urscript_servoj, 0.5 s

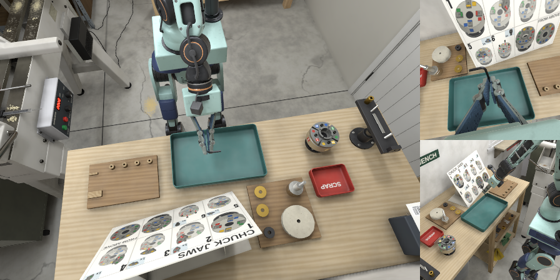R joints -26 7 -20 140 -71 2 74, 478 30 176, 55 -1 -84, 3 -100 4, 4. Torso joints 414. Base. Camera 740 9 809, -41 5 -91, 16 99 -2
servoj([-0.4516, 0.1202, -0.3527, 2.4417, -1.2367, 0.0363, 1.2942])
rq_move(247)
set_torso([0.414])
set_base([0.000, 0.000, 0.0000])

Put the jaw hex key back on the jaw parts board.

servoj([-0.0722, 0.1991, -0.2855, 2.3815, -1.1644, 0.0739, 0.9140])
rq_move(255)
set_base([0.000, 0.000, -0.0001])
